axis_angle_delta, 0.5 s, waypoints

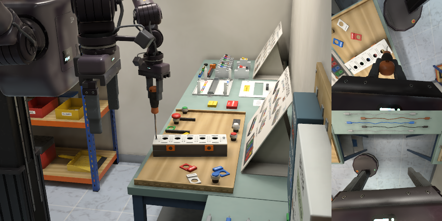R 380 -483 428, 0 0 -100, 0 -100 0, 110. L 349 203 230, -1 -1 -100, -84 54 0, 31. Base. Camera 612 -1199 711, -15 92 -35, 99 14 -4

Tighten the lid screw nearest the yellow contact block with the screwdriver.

right position: 0.0 -0.1 0.0
left position: -0.1 0.0 -1.3; rotation: 0.04 -0.03 -1.00 5.6; gripper: 2.2
base: 0.0 0.0 0.0
